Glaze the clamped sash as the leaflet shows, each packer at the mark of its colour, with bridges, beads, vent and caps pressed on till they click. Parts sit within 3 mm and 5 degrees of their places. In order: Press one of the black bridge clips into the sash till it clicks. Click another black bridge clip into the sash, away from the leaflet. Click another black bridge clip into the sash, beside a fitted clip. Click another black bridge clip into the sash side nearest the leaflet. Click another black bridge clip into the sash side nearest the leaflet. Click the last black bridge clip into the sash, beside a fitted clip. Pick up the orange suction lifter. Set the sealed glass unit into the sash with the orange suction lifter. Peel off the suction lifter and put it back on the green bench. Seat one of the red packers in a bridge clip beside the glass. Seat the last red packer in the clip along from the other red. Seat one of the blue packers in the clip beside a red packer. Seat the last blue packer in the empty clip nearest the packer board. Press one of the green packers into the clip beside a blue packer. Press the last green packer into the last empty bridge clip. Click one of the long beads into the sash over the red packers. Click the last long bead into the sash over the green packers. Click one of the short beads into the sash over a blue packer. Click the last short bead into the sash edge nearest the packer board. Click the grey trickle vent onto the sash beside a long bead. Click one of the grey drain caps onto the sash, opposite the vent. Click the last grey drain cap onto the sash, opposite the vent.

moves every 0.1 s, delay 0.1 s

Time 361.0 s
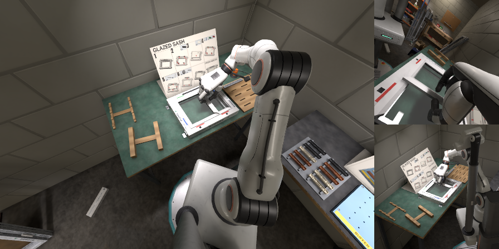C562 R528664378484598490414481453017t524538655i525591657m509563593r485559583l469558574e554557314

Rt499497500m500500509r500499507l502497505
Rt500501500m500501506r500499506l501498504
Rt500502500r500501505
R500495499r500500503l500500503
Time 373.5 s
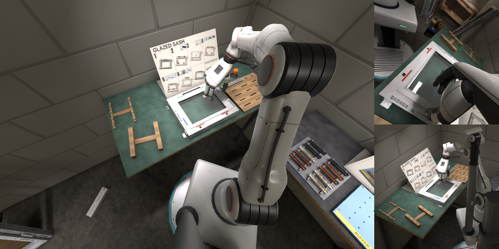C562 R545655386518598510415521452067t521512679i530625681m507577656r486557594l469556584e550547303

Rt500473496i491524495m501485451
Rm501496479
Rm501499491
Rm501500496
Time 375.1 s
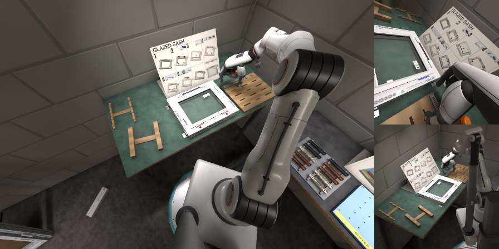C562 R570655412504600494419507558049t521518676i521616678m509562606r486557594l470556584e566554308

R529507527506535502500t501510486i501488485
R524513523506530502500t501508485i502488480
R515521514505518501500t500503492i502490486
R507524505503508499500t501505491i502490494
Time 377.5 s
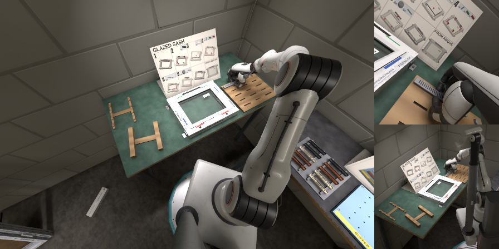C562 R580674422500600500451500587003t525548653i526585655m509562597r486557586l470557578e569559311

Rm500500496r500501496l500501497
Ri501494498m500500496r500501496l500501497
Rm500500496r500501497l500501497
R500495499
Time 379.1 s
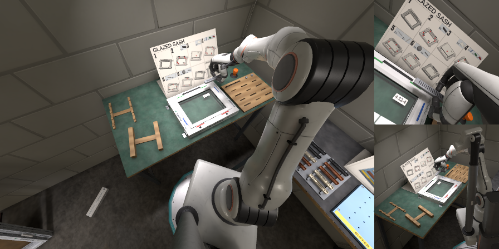C562 R538651410501600500451500587004t525548654i525584656m509564589r486561580l469560572e550539291

R443499482
R445502482
R450507483
R462514487
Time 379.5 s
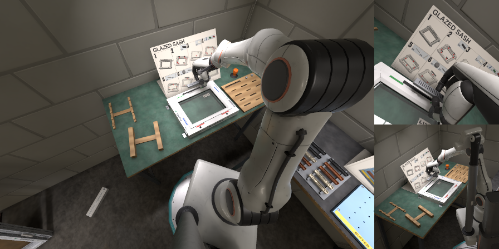C562 R514653403501600500451501587004t525548654i525584656m509564589r486561580l469560572e542536286

R479520493
R494520497
R500511498
hold
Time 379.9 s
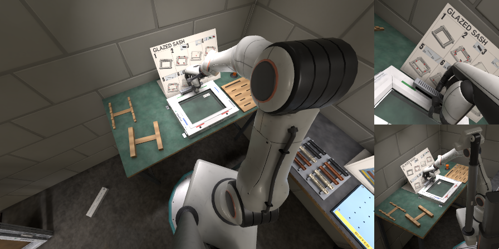C562 R508661401501600500451501587004t525548654i525584656m509564589r486561580l469560572e540538289

R501498499500500501500
hold
hold
R501504500
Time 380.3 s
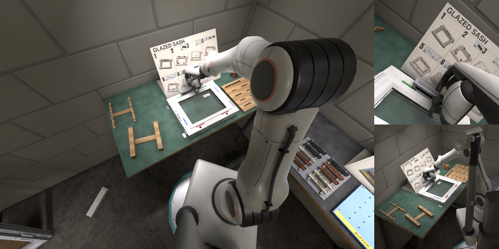C562 R508661401500600500451500587004t525548654i525584656m509564589r486561580l469560572e540538289

R501508501
R501509500
R501506499
R501504499
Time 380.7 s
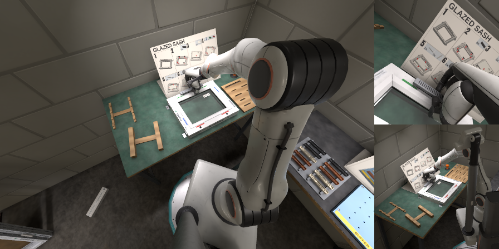C562 R508665401500600499451501587004t525548654i525584656m509564589r486561580l469560572e540539291

R501504499t500505499i501495498
Rt500502499i500498499
Rt500499500i500501500
Rt500498500i500501500
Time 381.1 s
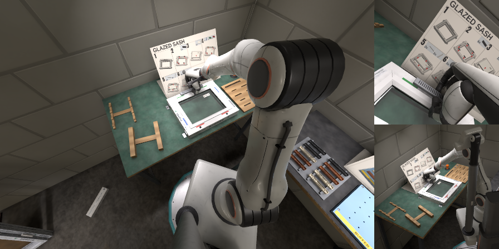C562 R508666401500600500451500587005t525548653i525585656m509564589r486561580l469560572e540539292

Rt500498500i500502500
Rt500497501i500502500
Rt500494501i499506500m500499503r500499502l500499502
Rt500493501i499505500m500499508r500500505l500500504
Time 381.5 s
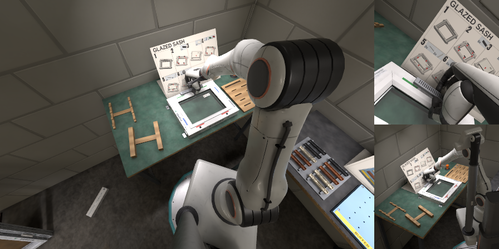C562 R508666401500600500451500587009t525546653i525588656m509564590r486561580l469559573e540539292

Rt500493502m500497511r500498505l500498505
Rt500494502m500499510r500497509l501497508
R500499498m500500508
R500491498498500499500t499496502r500499507l501500504
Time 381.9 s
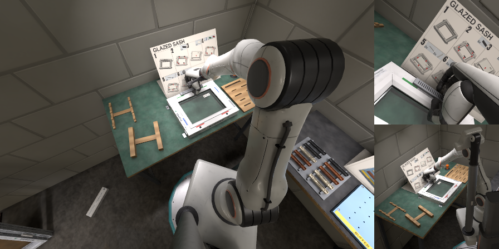C562 R508665401500600500451500587015t525540654i524592656m509561602r486557590l469556581e540539292

R500484496496500497500t499497502m500500503r500500503l501500502
R505486490497500498500t500502500r500500503l501500502
R509494484t500504500
R507501487l500499501
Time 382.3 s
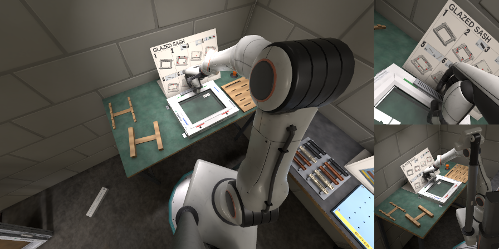C562 R510661397502600495451505587015t524540655i524592656m509561605r486557594l470556584e540537288

R503504495t500502500
R501506499
R501505500
R501504499
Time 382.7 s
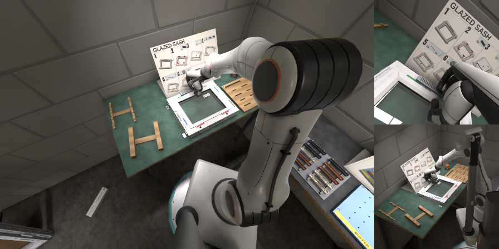C562 R510663397502600496451505587013t524542655i525591655m509561605r486557594l469555584e540537288

Ri500501502
hold
Ri499502503
R501500498
R503488498499501499500
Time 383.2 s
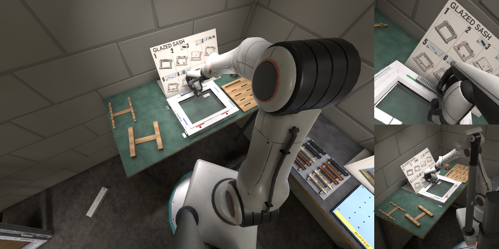C562 R510663397502600496451505587012t524542655i525590656m509561605r486557594l469555584e540537288

R508476501498504499500t500499500i499504503
R521476509496511498500i500502500
R535485515493519497500i500500499
R543493519491523497500t500498499i500500498
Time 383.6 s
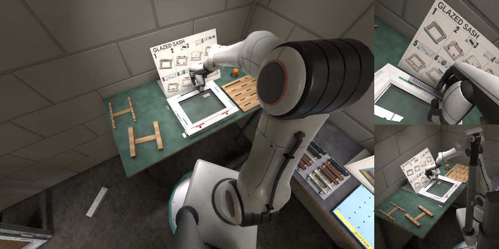C562 R519655400503599489466511593015t524541655i524593658m509561605r486557594l469555584e542536287

R550495523492527498500
R556496525494530498500t500498500
R559497524497530498500i500501500
R558498522499530498500
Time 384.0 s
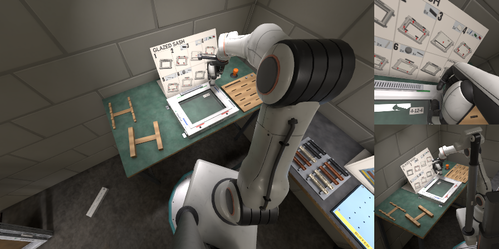C562 R541653410497598479508521597017t524539655i524594656m509561605r486557594l469555584e546541295

R558499522501531498500
R556500522504530497500
R556500521505529496500
R557500522505530495500
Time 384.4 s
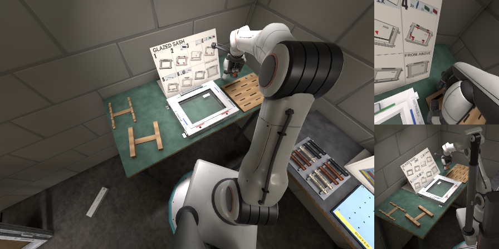C562 R566654420490598485551518584018t524539655i524594656m509561605r486557594l469555584e551546302

R556501522505531494500
R555501521505531493500
R554501521505529492500
R552504521504528492500
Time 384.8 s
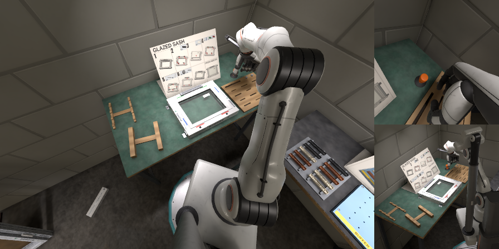C562 R590654430493600496585508553018t524539655i524594656m509561605r486557594l469555584e555556312

R546510519503526493500
R535516514502520494500
R521522508501512496500
R508520503
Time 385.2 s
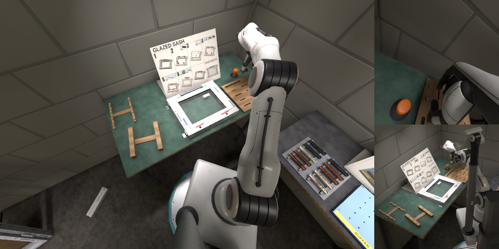C562 R606661436499600499597501525018t524539655i524594656m509561605r486557594l469555584e558572323

R501511500
hold
R500499499
hold
